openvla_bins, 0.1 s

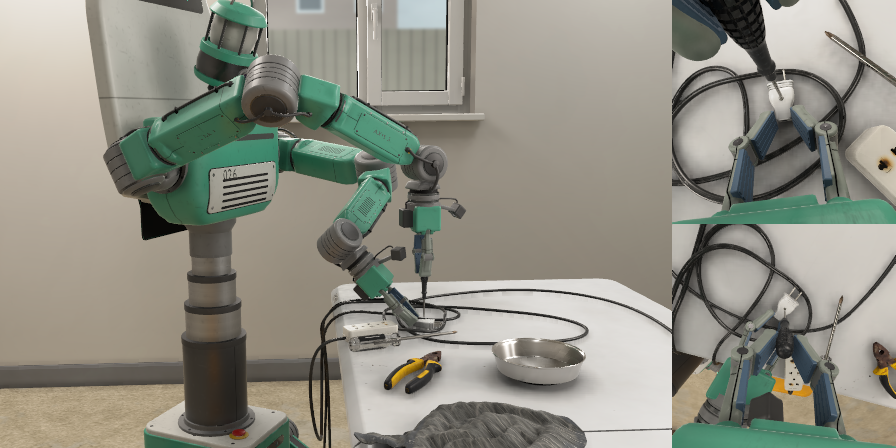R 177 93 1431, 1 99 15, 18 15 -97, 16. L 156 193 1454, 69 73 -4, -22 15 -96, 17. Base. Camera 1168, -1 -99 -15

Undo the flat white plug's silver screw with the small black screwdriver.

128 128 129 129 170 134 17 128 128 128 128 128 128 22 128 128 128
